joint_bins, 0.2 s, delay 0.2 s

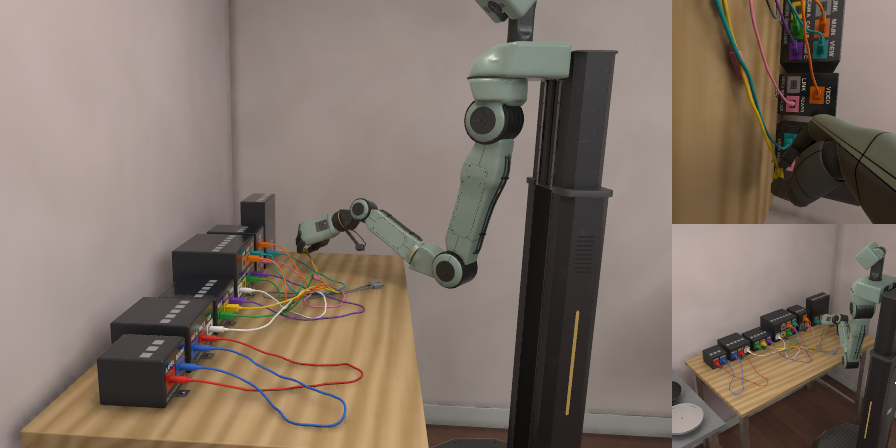R joints 44 7 109 20 -57 -83, 553 -398 56, 29 -73 -61, 94 34 4, 6, tips 19 38 149, 21 72 151, 9 54 77, -14 51 69. Torso joints 576. Base. Camera 535 1437 525, -4 -98 -20, -100 4 1

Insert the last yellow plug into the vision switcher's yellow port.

139 125 135 140 121 116 0 128 129 128 128 127 128 128 128 128 128 129 127 128 128 128 128
